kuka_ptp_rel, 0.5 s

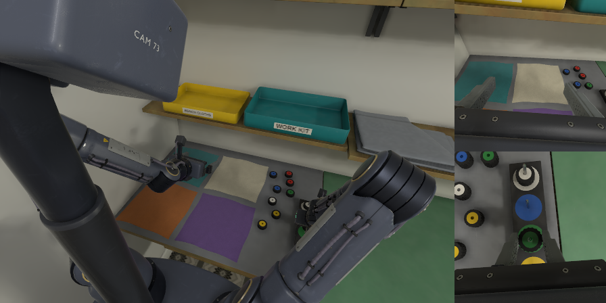R joints 16 29 -3 121 -116 8 91, 468 -307 69, 47 -1 -88, -1 -100 0, 37. L joints -35 10 -4 138 -127 41 131, 452 104 283, 90 -6 -44, -7 -100 0, 110. Torso joints 468. Base. Camera -117 -180 819, 74 24 -62, 32 -95 1

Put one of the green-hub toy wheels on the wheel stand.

R: PTP_REL {A1 5.48, A2 2.08, A3 5.74, A4 -0.07, A5 -5.42, A6 2.97, A7 3.59}
R: GRIP(28.1)
